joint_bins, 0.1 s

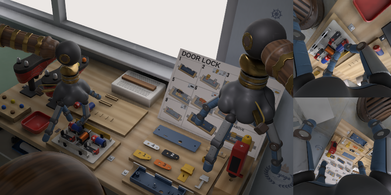R joints 55 102 -77 115 106 -96 -27, 594 -228 345, 0 0 -100, 0 100 0, 195, tips 0 -110 179, 109 0 179, 0 109 179, -109 0 179. L joints 74 88 -104 126 81 -80 -24, 517 363 81, -2 0 -100, -23 97 0, 23, tips 0 21 179, 146 0 158, 0 -21 179, -146 0 158. Torso joints 275. Base. Camera -8 -479 936, 58 54 -61, 70 -71 5

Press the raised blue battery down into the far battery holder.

128 128 128 128 128 128 128 255 128 128 128 128 128 128 128 128 128 128 128 128 128 128 128 128 128 128 128 12 128 127 128 128 128 128 128 129 128 128 128 128 128 128 128 128
